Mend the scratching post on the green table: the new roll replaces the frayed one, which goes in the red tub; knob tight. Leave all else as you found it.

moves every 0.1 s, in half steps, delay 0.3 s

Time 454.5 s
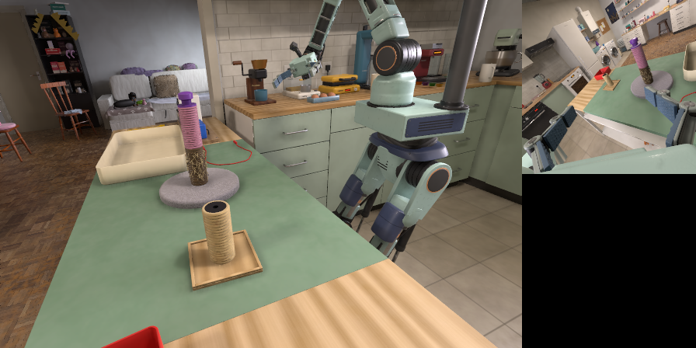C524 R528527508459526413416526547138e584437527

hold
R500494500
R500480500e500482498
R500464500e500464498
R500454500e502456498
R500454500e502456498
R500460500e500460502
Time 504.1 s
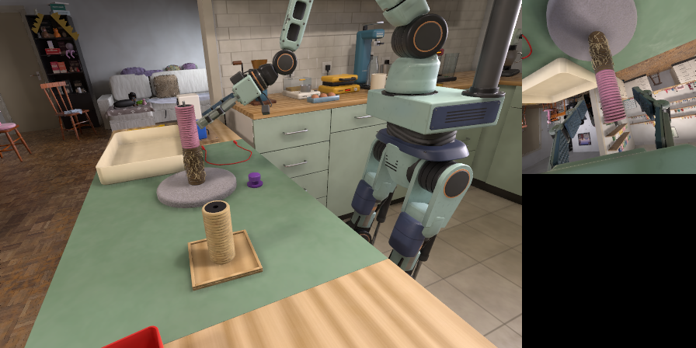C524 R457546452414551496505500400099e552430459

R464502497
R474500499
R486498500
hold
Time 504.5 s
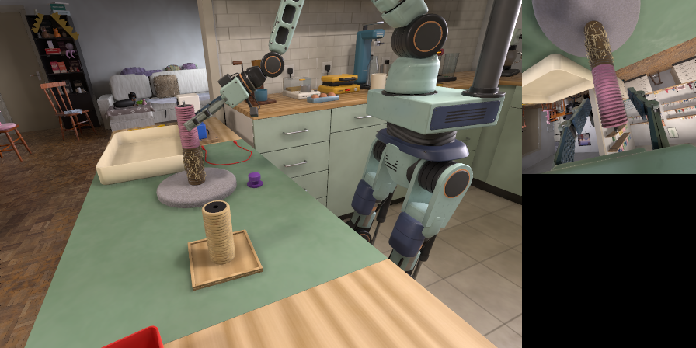C524 R448547452414551496505500400082e549433459

hold
R500502500500500500460
R500502500500500500460
R500500500500500500460
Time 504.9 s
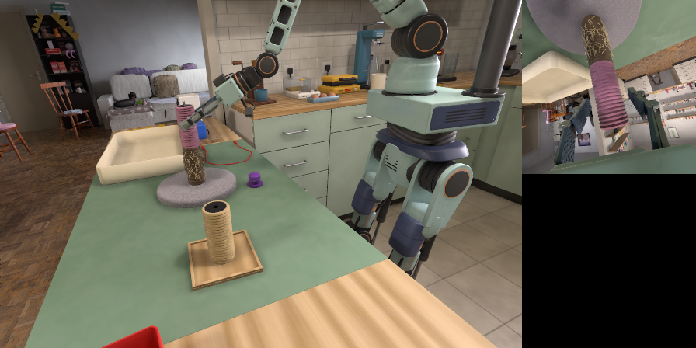C524 R445547452414551496505500400082e547434459

hold
hold
hold
hold
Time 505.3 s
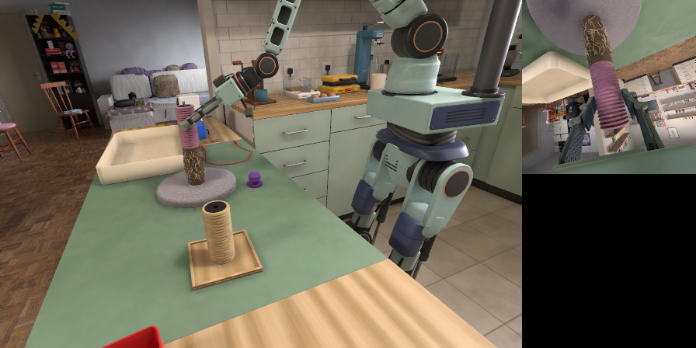C524 R445547452414551496505500400054e547435459

hold
R500476500
R500450500
R500428500
R500418500
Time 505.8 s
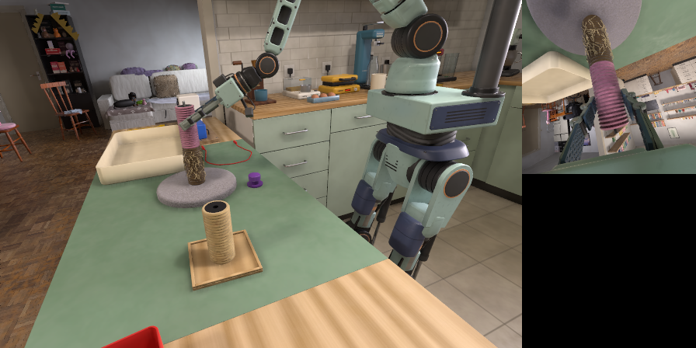C524 R445547452414551496505500400054e547434459

R500406500
R500398500
R500398500
R500406502
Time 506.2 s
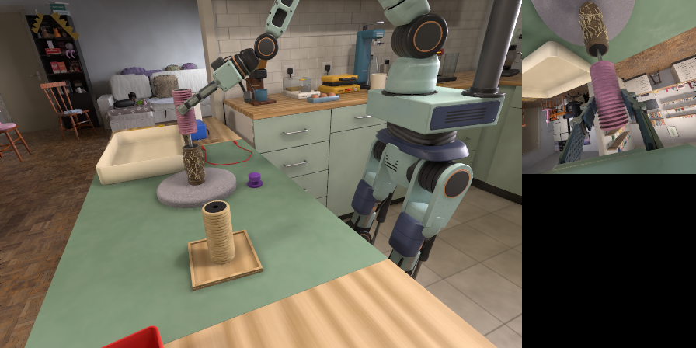C524 R445533452414551496505500400054e557427459

R498424502
R500446500
R500474500
hold
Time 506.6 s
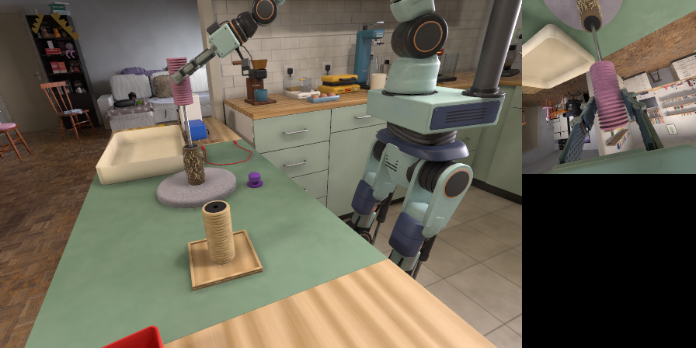C524 R445512452414551496505500400054e571418459

R498500500
hold
R501500494
R502500468500496500500
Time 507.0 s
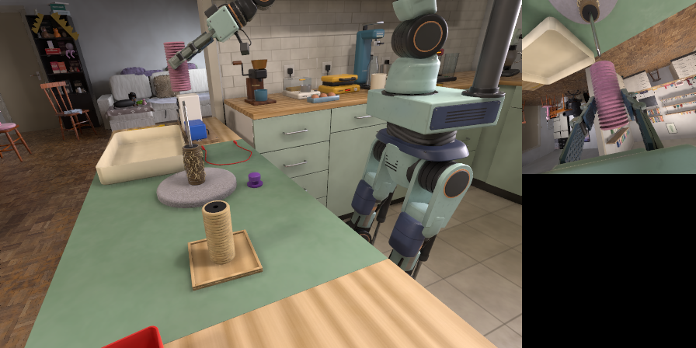C524 R445505452414551496505500400054e575416459

R502500438500492500500
R504506412500490500500
R503518398500488500500
R503542404500486500500
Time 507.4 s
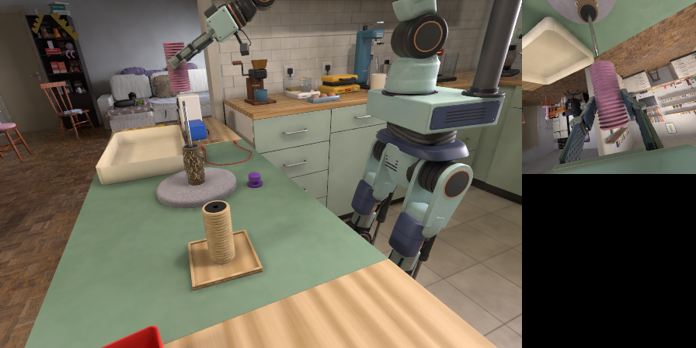C524 R445505449414551495506500400054e575416458

R503566420500486500500
R502588436500488502500
R502600452500490502500
R504606458500490500500
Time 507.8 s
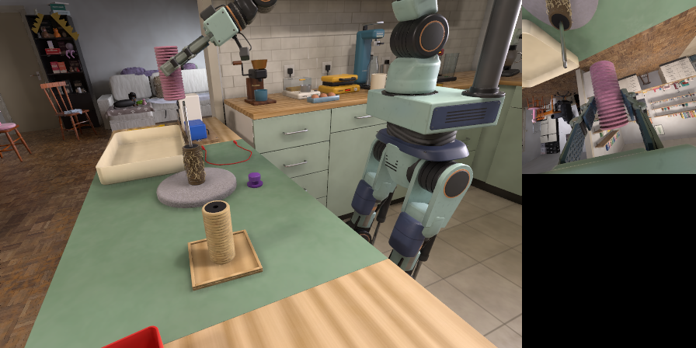C524 R446509430415551488514500401054e572418451

R502602466500492500500
R503604464500492500500
R503604462500492500500
R503606464500492498500
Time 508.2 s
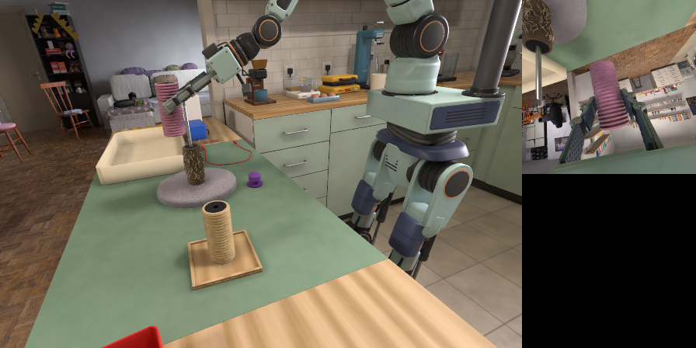C524 R446530418416550481522500402054e558427447

R502604466500492498500
R504608470500492500500
R503606478
R501590490500498500500
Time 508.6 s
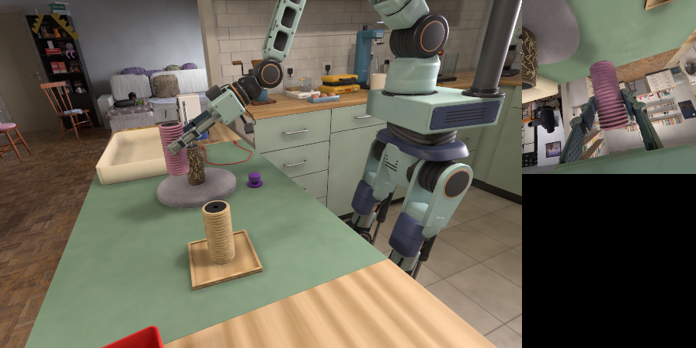C524 R447553410417551476528500404054e543441442

R503572496
R502552500
R502536500
R500516500
